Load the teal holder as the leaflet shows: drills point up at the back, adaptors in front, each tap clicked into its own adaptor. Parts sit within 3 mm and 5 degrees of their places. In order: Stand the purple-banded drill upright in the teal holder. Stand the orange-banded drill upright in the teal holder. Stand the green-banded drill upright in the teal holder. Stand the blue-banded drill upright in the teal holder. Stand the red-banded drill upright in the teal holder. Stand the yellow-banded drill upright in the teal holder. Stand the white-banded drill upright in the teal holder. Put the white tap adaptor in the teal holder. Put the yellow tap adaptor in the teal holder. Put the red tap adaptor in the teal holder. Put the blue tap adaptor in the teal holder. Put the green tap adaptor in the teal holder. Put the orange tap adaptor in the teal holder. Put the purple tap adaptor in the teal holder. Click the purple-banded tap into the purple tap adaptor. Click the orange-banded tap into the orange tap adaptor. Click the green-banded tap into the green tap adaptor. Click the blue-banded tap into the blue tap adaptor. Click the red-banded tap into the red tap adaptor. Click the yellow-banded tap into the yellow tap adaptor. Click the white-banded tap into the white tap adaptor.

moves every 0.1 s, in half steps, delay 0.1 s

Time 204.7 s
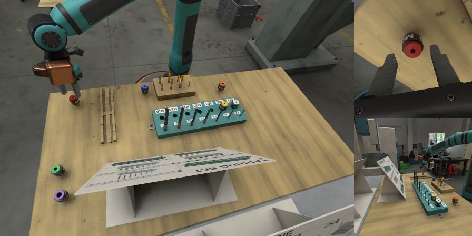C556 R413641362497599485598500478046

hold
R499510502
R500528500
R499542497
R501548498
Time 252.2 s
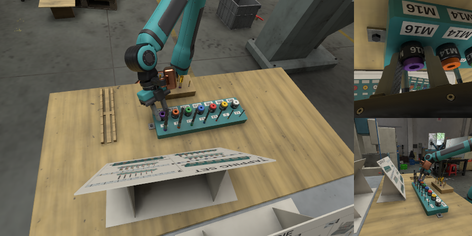C556 R502646347537584460574500567031

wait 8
R499498502500500500510
R499498502500500500509
hold
hold
hold
hold
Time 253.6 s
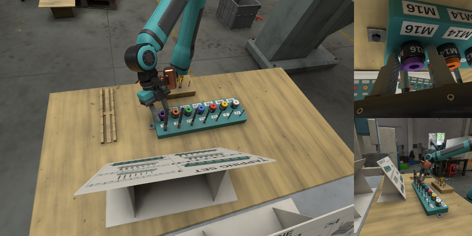C556 R502646347537584461574499567040

R499488502
R499466502
R505444513501500503500
R513430539504498506500
R523428570508496510489
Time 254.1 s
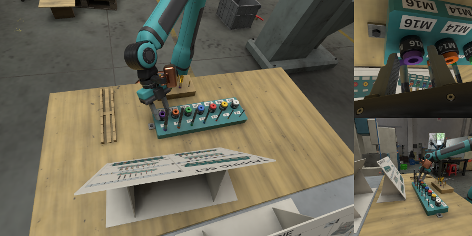C556 R502643347536584461574499567040

R535434599514494513500
R540440618517494516500
R544446627519492517500
R543450631518492518500
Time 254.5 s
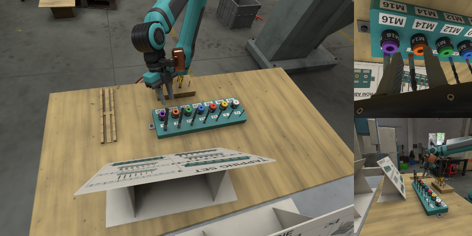C556 R506633359532589466572500569029

R542452633519492518500
R541460629517494517500
R540470622518494517500
R531490600515494513500
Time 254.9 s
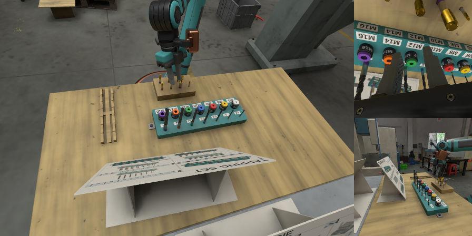C556 R513625379524594476570501572029

R520514564
R509526533
R504524511
hold
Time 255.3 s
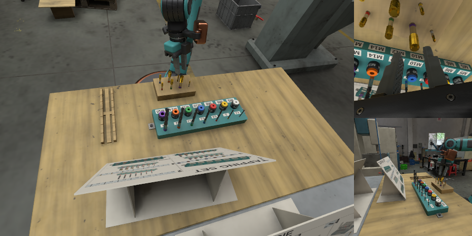C556 R517625392519596482568501574029

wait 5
R498500498
hold
hold
hold
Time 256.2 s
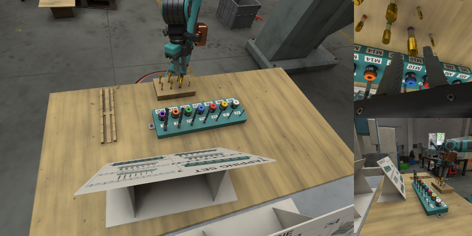C556 R518627392519597482568500574029

R506510491
R511522486
R511532486
R508536490
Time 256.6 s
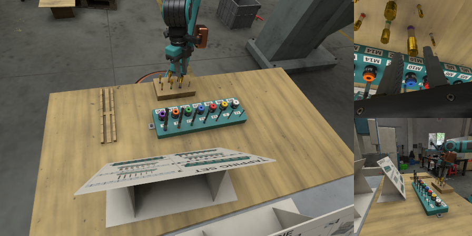C556 R519629391519597482568500574029

R503536495
R500534498
hold
R498512500
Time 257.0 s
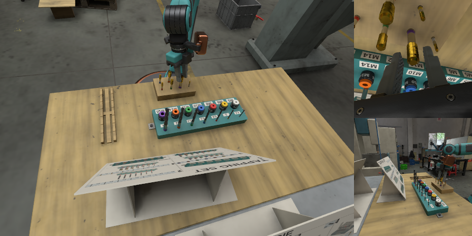C556 R519635390519597483568500574029

hold
R498502500500500500471
hold
hold
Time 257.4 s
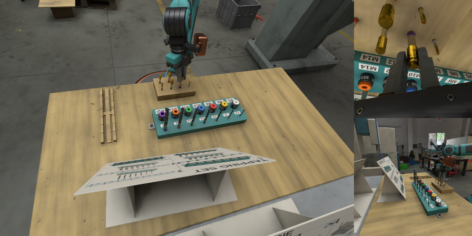C556 R519636390519597482568500574013

hold
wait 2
R500480500
R500460500
R500440500
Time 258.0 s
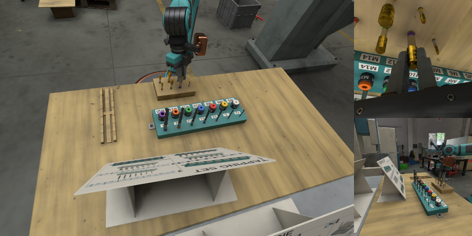C556 R519635390519597482568500574012

R497432495
R489432475
R477436448
R463448418
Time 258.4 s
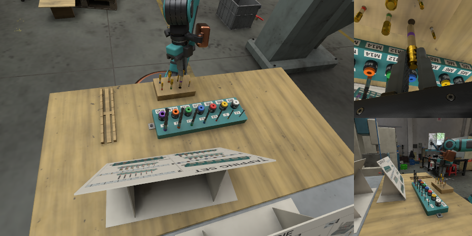C556 R519625388519597482568500574012

R454460395
R447472381
R446478374
R444480374
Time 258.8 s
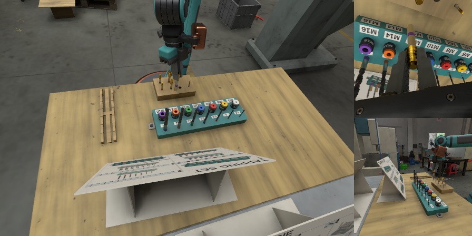C556 R512619373519597483568500574012

R445484376
R449494385
R454506399498500501500
R469520431
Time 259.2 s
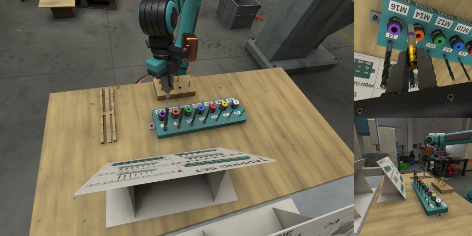C556 R504617354519597483568500574012

R482532463
R492526488
hold
hold
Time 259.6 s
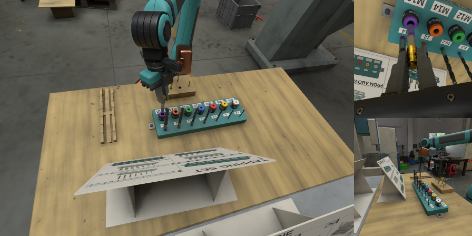C556 R501621347519597482568500574012

R500500502
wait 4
R501498504
hold
hold
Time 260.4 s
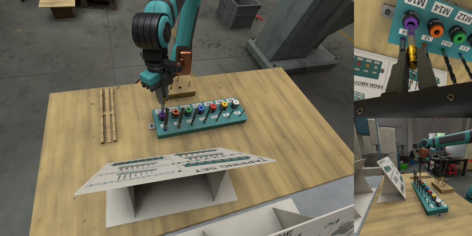C556 R501622347519597482568501574012

hold
R500496502
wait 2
R500498502
R500502502
R500504502
R500508502
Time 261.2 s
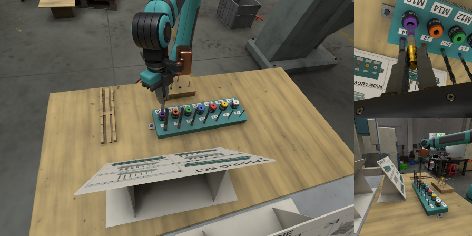C556 R501622348519597482568501574012

R500510502
R500512502
R500514502
R500514502
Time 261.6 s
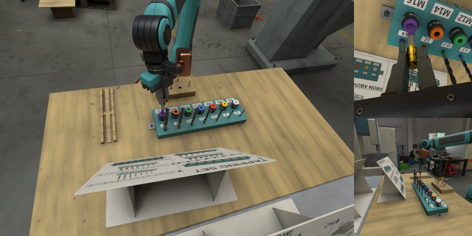C556 R501624348519597482568501574012

R500514502
R500514502
R499514504
R499514504
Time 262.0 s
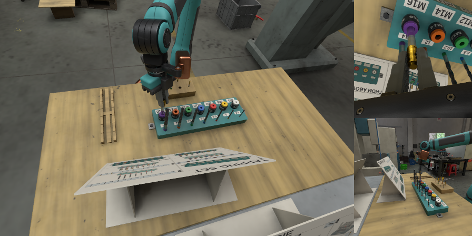C556 R501626347519597482568501574012

R500514502
R500512502
R500514502
R500514502
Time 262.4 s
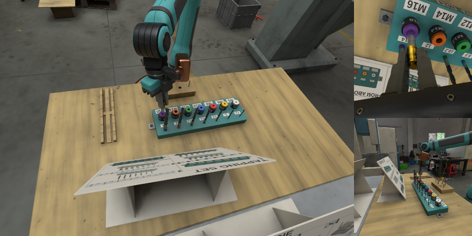C556 R501629348519597482568501574012

R500516502
R500498502
hold
R500496502
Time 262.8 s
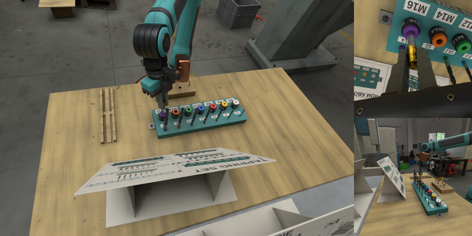C556 R501629348519596482568501574012

hold
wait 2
R498490502
R498486502
R500484502
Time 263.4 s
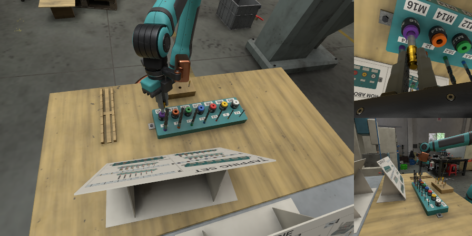C556 R501629348519597482568501574012

R500488502
hold
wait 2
R500504502
R500510502500500500515
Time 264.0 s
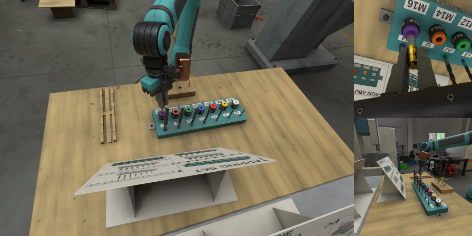C556 R501628348519597482568501574012

R500510502
hold
hold
R500496502
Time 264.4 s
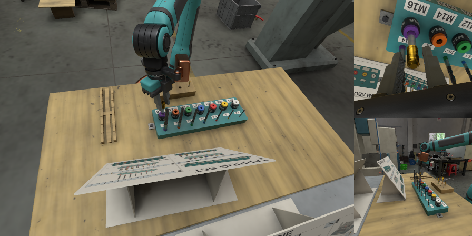C556 R501629348519597482568501574027

R500472502
R501448506
R503440535
R503448570
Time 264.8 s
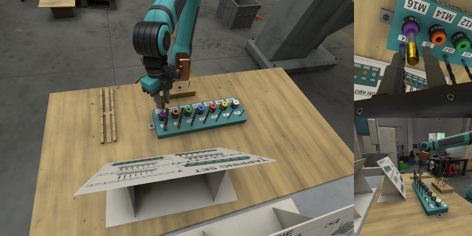C556 R501626348519597482568501574027

R506466608
R507484630
R510498645
R509504649
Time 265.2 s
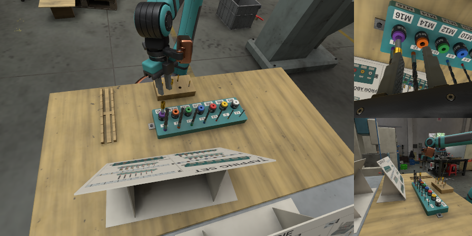C556 R502620360519597482568501574027

R509508649
R510512647
R510518637
R509526621
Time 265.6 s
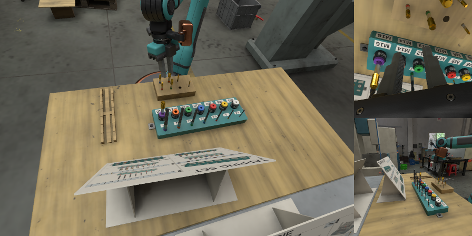C556 R503621383519596481568501574027

R505538585
R502544547
R498536520
hold
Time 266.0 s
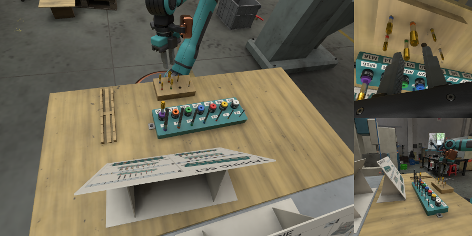C556 R505626398519596481568501574027

hold
hold
hold
hold
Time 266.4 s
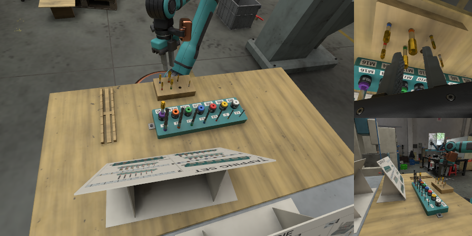C556 R505629399519597482568501574027

hold
R498500498
R496500497
hold
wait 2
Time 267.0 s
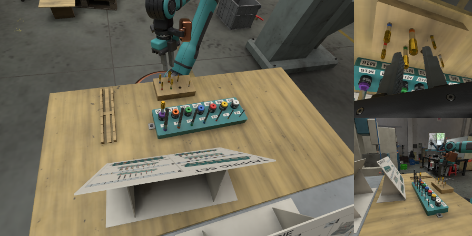C556 R505629399519597482568501574027

R506512493
R511524488
R511534486
R506538489500500498500
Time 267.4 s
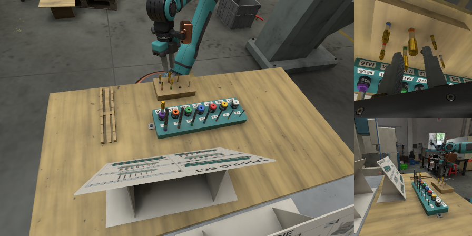C556 R506631398518597482568501574027

R503536495
R500534498
R500524500
hold
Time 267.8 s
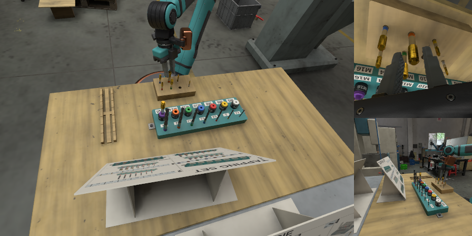C556 R506637397519597482568500574027

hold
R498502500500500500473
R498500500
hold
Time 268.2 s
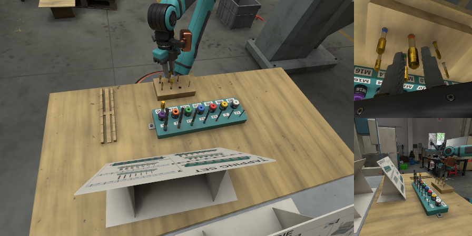C556 R506638397519597482568500574013

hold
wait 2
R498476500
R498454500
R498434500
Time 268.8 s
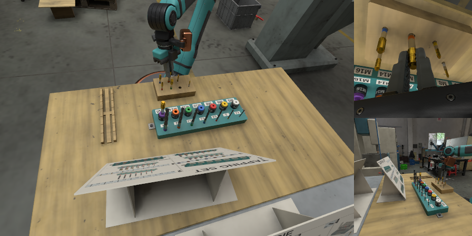C556 R506637397519597482568500574010

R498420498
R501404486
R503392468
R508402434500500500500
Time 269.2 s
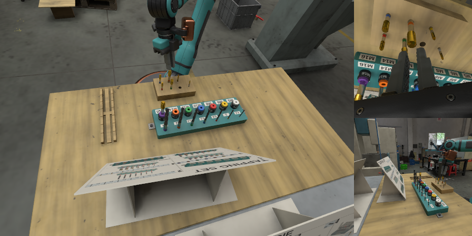C556 R507624396519597482568500574006

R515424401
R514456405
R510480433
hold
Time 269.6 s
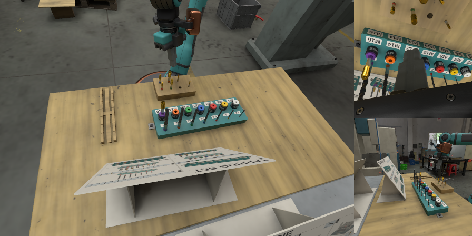C556 R508613384518597483568500574000

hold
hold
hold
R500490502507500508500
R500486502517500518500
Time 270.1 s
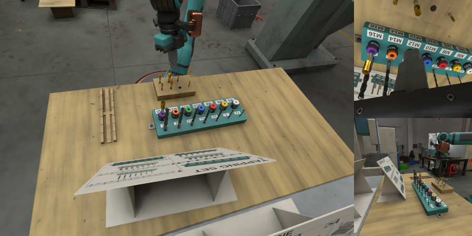C556 R509613381519597482568500574000

R502498502529500530500
R502516502537500539540
R502534502545500547540
R503540503547500553540
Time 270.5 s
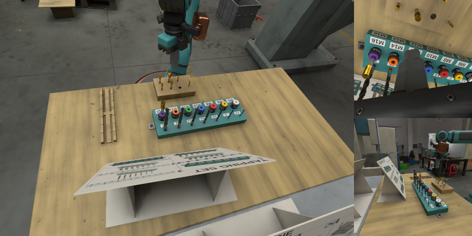C556 R509612382506600494568500574006

R504544502549500553540
R504546501545500549540
R504548502536500538540
R502548502524500524525
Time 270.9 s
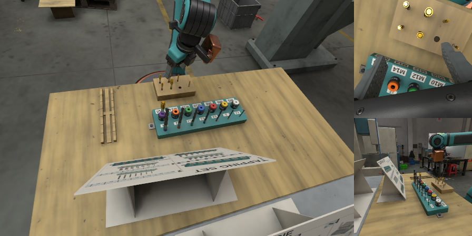C556 R510619382479596519568500574085

R501534502
R501520502
hold
R499502503500500500500
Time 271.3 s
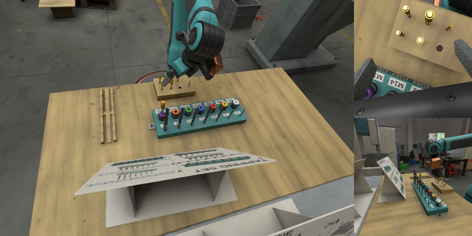C556 R510625382469591528568500574110

hold
R499498503
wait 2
R501498502
R501498504
hold
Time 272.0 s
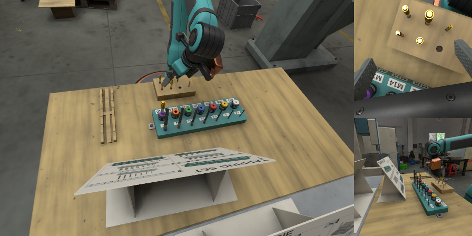C556 R510626382469591529568500574110

hold
hold
R496484512493500492460
R493472522483500483460
R486472539472500470460
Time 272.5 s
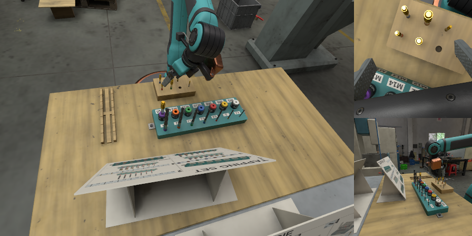C556 R511625382470591528568500574110

R482480548463500459460
R483492550459500457460
R484498547461500460477
R486500544464500464500
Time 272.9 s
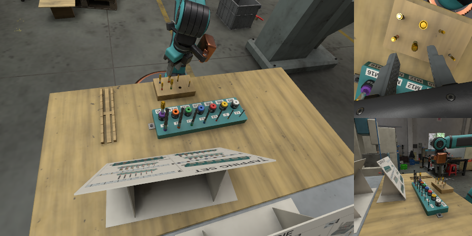C556 R508622389487598513568499574031

R487504540468500466500
R488506535470500470500
R488510532472500473500
R487512529474500474500
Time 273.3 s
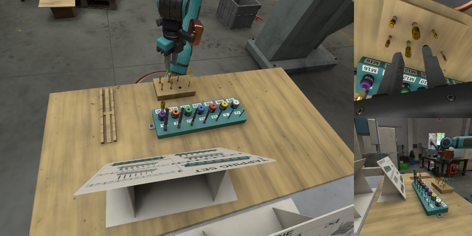C556 R506623395507600495567499574027

R491522523481500481500
R493536513
R497534506
hold
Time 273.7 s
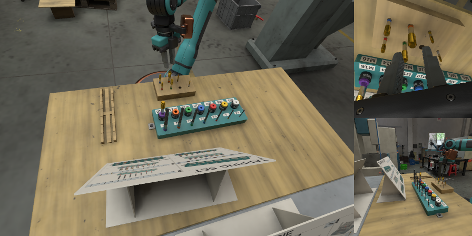C556 R505626399518597483567500574027

R498510500498502500500
R498504500
hold
R498500500500500500500
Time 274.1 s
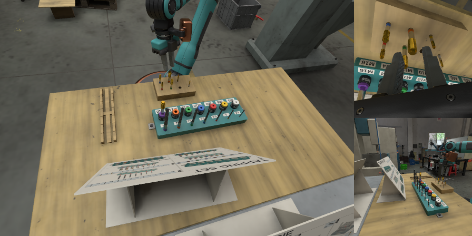C556 R505629399519597482568500574027

hold
hold
R496500499
hold
R497500497
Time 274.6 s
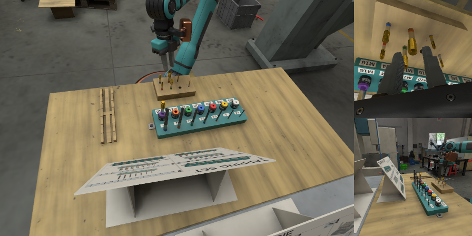C556 R505629399519597482568500574027

hold
hold
hold
R503510495
R510522490
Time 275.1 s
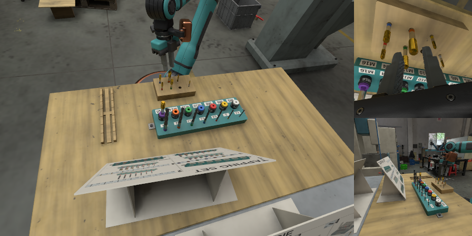C556 R505629399519597482568500574027

R511534488
R508538491
R503536495
R500532498
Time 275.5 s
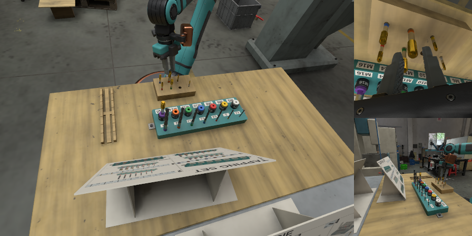C556 R506633397519597482568500574027

R498522500
R498512500
hold
R498502500500500500473
